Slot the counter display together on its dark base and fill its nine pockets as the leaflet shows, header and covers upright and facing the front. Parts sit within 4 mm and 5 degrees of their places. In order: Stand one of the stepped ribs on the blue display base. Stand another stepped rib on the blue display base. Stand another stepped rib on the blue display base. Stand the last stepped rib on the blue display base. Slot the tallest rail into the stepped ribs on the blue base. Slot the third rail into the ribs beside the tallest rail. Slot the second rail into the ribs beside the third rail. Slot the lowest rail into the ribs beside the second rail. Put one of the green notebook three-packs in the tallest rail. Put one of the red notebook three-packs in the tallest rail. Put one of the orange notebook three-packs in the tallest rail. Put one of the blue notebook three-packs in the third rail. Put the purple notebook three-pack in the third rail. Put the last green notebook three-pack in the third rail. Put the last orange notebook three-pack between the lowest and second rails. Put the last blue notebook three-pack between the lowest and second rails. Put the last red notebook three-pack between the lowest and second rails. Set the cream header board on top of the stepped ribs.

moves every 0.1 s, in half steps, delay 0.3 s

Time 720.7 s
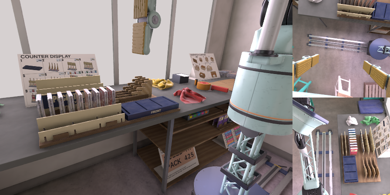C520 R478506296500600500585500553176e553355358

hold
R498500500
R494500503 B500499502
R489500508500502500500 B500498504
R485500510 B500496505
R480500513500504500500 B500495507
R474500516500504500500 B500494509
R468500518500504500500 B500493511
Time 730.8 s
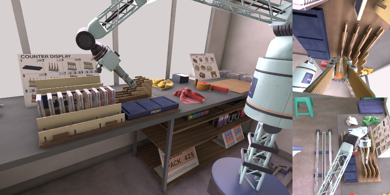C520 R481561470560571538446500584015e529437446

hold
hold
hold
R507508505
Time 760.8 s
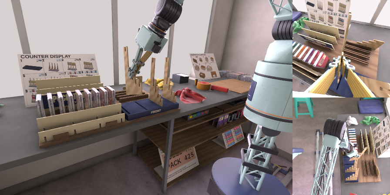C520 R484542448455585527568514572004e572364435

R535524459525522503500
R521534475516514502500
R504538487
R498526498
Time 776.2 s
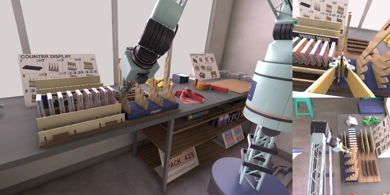C520 R475558422463571560584499554004e560396398

R520462467
R521452459498498498507
R516448455496494499500
R502454457494484499508
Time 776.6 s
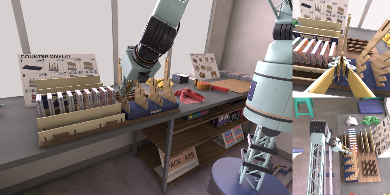C520 R477556420462571559584500554008e562394397

R481462464490474501500
R468470474486468500500
R463474479482466500500
R461474481480464499500
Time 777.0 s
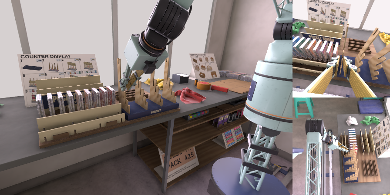C520 R480546411459572555581501559016e569385395

R462476485480464499500
R459478493479464497500
R457480498479462497500
R454480506479462495500
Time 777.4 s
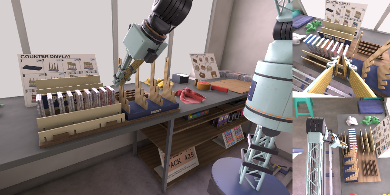C520 R473540406448577537565508575016e573375403

R453484514481462494500
R450486521481462492500
R451488527481462492500
R446488535483462492500
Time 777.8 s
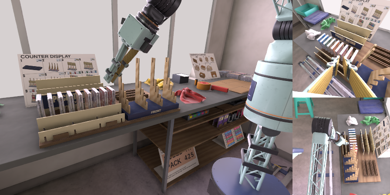C520 R464536405444582514545516588016e573369416

R447490539487462492500
R442488546491462491500
R445492554492462489500
R444498562496462488500
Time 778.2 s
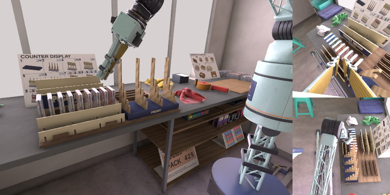C520 R455535410448585491523524594016e568368433

R446504566499462490500
R451506569503462490500
R453508573507464491500
R455510575511466490500
